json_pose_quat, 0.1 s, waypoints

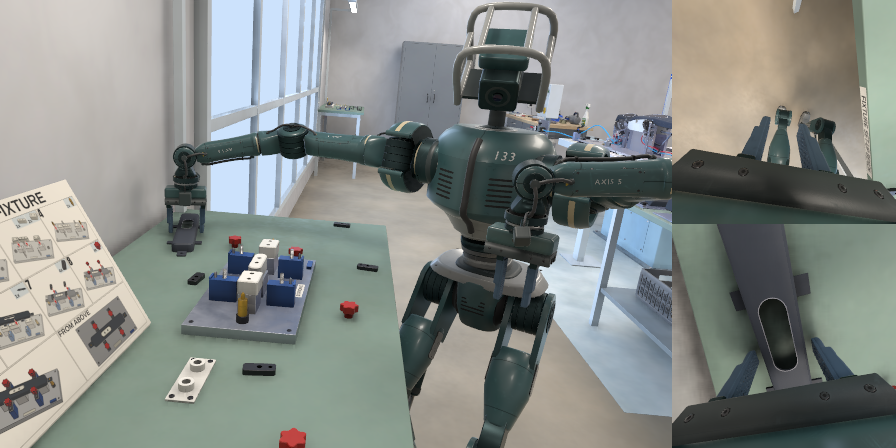R 315 -751 21, -1 0 -100, -72 69 1, 74. L 369 189 123, 0 0 -100, 1 -100 0, 38. Base. Camera 1274 420 482, -79 -54 -28, -58 81 7
{"right": {"position": [0.315, -0.751, 0.021], "rotation": [0.004, 0.394, -0.919, -0.001], "gripper": 0.074}, "left": {"position": [0.369, 0.189, 0.123], "rotation": [0.001, 1.000, 0.005, 0.000], "gripper": 0.038}, "base": [0.000, 0.000, 0.000]}

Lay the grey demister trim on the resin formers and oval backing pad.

{"right": {"position": [0.315, -0.751, 0.016], "rotation": [0.003, 0.394, -0.919, 0.000], "gripper": 0.016}, "left": {"position": [0.369, 0.190, 0.123], "rotation": [0.000, 1.000, 0.008, -0.001]}}
